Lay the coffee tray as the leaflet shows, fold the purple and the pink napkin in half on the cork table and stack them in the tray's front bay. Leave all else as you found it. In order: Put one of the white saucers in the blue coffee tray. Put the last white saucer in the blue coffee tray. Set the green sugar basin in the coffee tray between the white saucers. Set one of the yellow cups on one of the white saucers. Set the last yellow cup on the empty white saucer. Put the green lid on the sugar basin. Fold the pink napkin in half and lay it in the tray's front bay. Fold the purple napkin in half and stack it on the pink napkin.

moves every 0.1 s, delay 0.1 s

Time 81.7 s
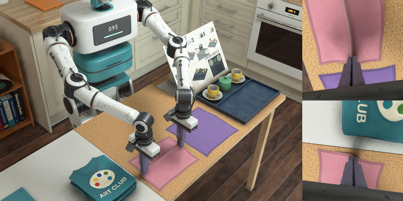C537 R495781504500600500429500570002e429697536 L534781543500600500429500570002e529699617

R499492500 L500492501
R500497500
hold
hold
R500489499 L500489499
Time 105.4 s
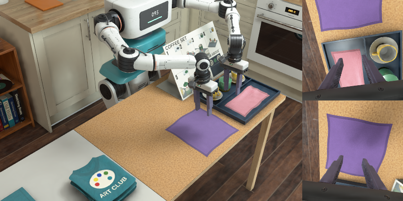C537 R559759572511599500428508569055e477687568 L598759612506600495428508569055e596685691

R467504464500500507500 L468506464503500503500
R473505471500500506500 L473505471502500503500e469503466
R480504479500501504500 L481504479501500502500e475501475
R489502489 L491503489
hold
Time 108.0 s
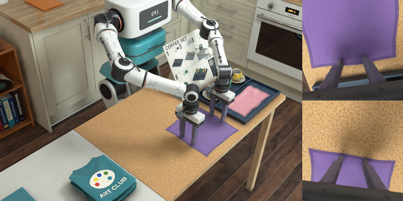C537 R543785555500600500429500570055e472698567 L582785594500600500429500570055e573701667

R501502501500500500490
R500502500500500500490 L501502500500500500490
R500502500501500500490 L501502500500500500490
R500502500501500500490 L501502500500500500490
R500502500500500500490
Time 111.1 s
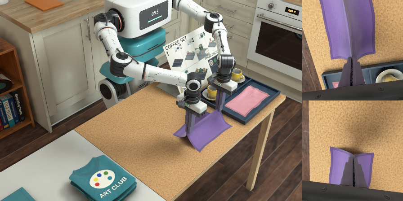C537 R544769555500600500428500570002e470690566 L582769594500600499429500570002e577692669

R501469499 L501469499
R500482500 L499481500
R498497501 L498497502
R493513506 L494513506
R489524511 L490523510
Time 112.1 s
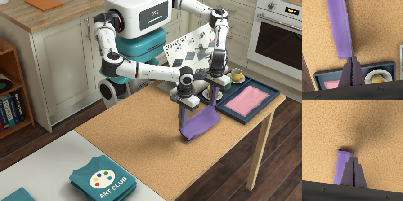C537 R536769562500600499428500570002e461690563 L574769602500600499429501570002e585691676

R478515521 L479514521
R479516521 L479516521
R480518520 L480518520e504505506
R484519516 L484519516e502506504
R488518512 L488517512
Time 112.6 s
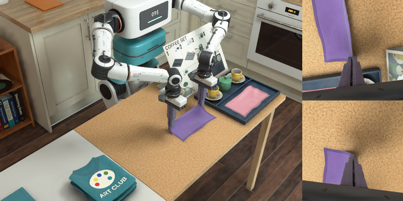C537 R524778574500600500428500570002e452692562 L562778613500600500429501570002e589695682

R493511507 L493511507
R498503502 L498504503
hold
hold
R505490495 L505490494
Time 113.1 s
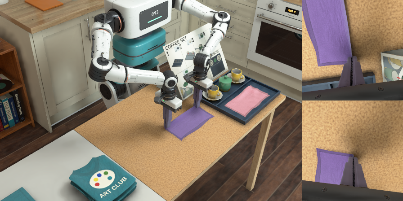C537 R520783577500600500428500570002e450694562 L559783617500600500429500570002e589698683

R510479490 L511478489
R514471487 L514471486
R516468485 L515468485
R516466484 L516466483
R516467484 L515467484
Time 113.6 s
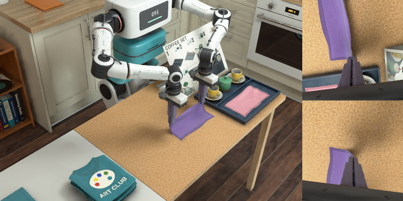C537 R526771572500600500428500570002e453690562 L564772611500600500429500570002e589692681

R517468485 L516467484
R518468486 L519468485e495482493
R523469490 L522470490500500499500e497482495
R529473495499500498500 L528473494498500498500e502485502
R538479502497500494500 L538479502495499495500e512486515
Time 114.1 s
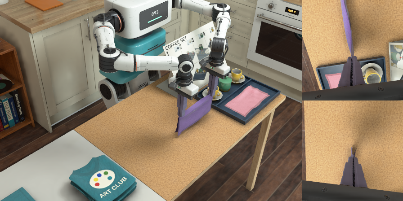C537 R536754564500600500428500570002e461683563 L574754603500600500429500570002e587683677

R545485509496499490500 L546485510493499493500
R549491515495499489500 L549491517493500492500
R550495519495500489500 L549495520493500492500
R550498521496500489500 L549497521493499493500
R550498521496500489500e526499512 L549497521493499493500
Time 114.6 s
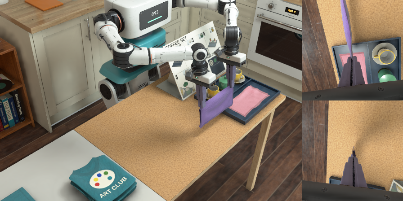C537 R561746570515599494429516569002e475681567 L599746609512599488429517569002e596679692

R549497520495500489500 L548498521493500492500
R549496520495499489500 L548497521493500492500
R549497521496499489500 L549497521493500493500e509500536
R550497520496500489500 L549496521493500493500
R550497520495500489500 L549496521493499492500
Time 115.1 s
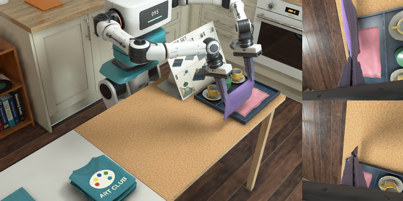C537 R588744582534593486433534566002e491681576 L625745621526593476432536565002e604679713

R549496520495500489500 L549497521493499492500
R549496520495499489500 L548496521493500492500
R547496519496499489500 L546496521493500493500
R538497516496500491500 L538497517494499494500
R527498511497500493500 L527497512496499495500e499500514
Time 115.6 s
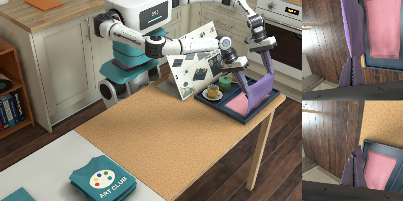C537 R615742594552583480441551563002e506684590 L652742633538585464438553559002e605682730

R514498504 L514499506498500497500
R504499500
R500500499 L500500500
hold
hold
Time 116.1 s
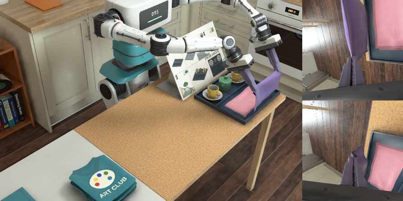C537 R622742597557579478445556561002e510685596 L659742636542582461441558556002e605683734

hold
hold
hold
hold
hold
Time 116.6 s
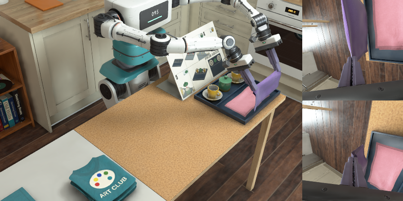C537 R622742597557579478445556561002e510685596 L659742636542582461441558556002e605683734

hold
hold
hold
hold
R499511500 L500511500
R499522501 L499523501
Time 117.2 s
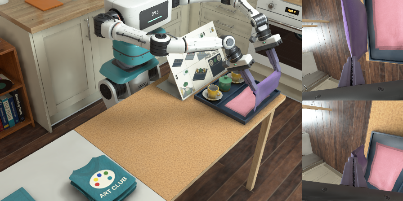C537 R622742597557579478445556561002e510685596 L659742636542582461441558556002e605683733

R496529504501500501500 L496529505501500501500
R492529508502500502500 L493528508502500502500
R487527512503500503500 L488527512504500504500
R484524515504499505500 L484525515505500505500
R481523517505499506500 L482522518505500506500
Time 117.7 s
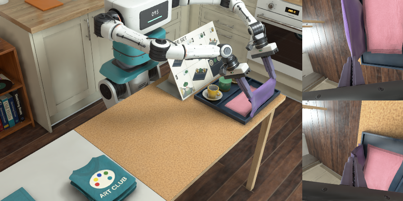C537 R619756600555581480443553563002e509691595 L656756640539584463439554558002e605687734

R481521518506499506500 L481522519506499507500
R480521518506499507500 L481521518506500507500e500499503
R480521518506499507500 L481521518506500506500
R481521518506499507500 L481521519506500506500
R481522517506499507500 L481522519507500506500
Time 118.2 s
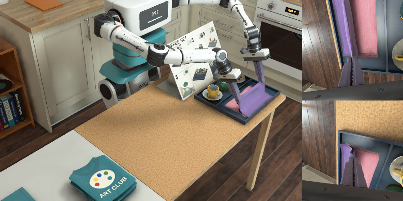C537 R608768610545589490436539566002e507696593 L645768649529592473433540563002e604689738

R483520516505499506500 L484520516506500506500
R486517513504499505500 L486517513505500505500
R492509508 L492510508
R497503502501500501500
hold
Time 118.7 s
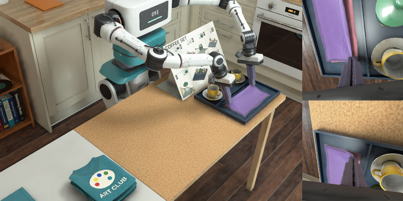C537 R600777617536593498432528568002e506700593 L637777657521596481430528566002e604691739

hold
hold
R500500500500500500518 L500500500500500500518
hold
hold
hold
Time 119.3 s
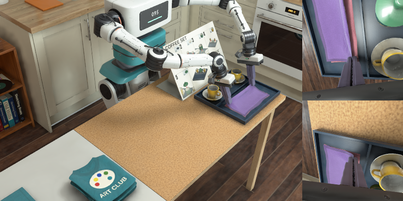C537 R600777617536593498432527568002e506700593 L637777657520596481430528566006e604691739

hold
hold
hold
hold
R497494504 L497494503
R494489506 L494489505
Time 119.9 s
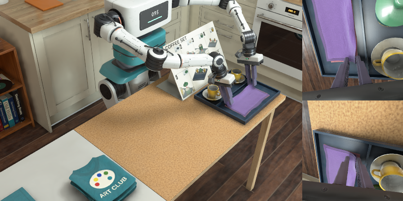C537 R600777617536593499432527568020e506700593 L637777657520596481430528566020e604691739

R499486501 L499486501
R505488495 L505490495
R506500494 L506502494
R504513496 L504513497
R502517498 L502518499
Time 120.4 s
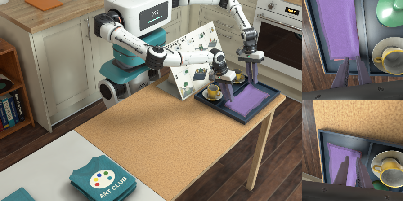C537 R600774617536593499432527568020e506698592 L638774656520596481430528566020e604690739

R502513499 L502514498
R502496499 L501496498
R501477500500500500540 L500477500500500500540
R500460500500500500540 L500461501500500500540e501483505
R500452500500500500540 L500452500500500500540e500481507
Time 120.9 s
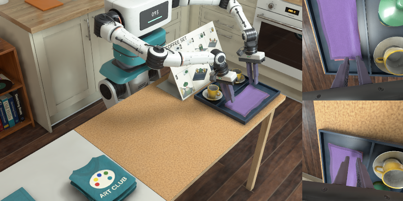C537 R601771616536593499432527568020e506698593 L638772656520596481430528566020e604690739

R500449499500500500540 L500449500500500500540e500482506
R500451500500500500531 L500451500500500500537e499482502
R499461500 L500460500
R500471500 L500471500
R501485500 L500486500
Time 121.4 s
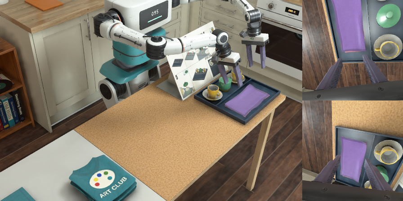C537 R601746616536593499432528568070e506685590 L638747656521596481430528566060e604681741

R500496501 L500496500
hold
hold
hold
hold
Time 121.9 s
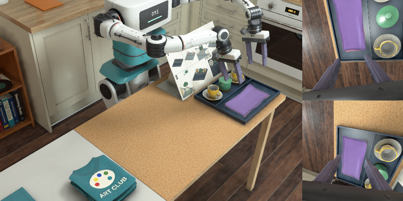C537 R601744616536593499432527568070e506683590 L638744656521596481430528566070e604680741

hold
hold
hold
hold
hold
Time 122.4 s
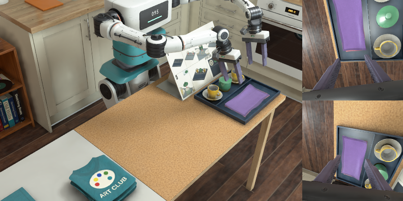C537 R601744616536593499432527568070e506683590 L638744656521596481430528566070e604680741

done
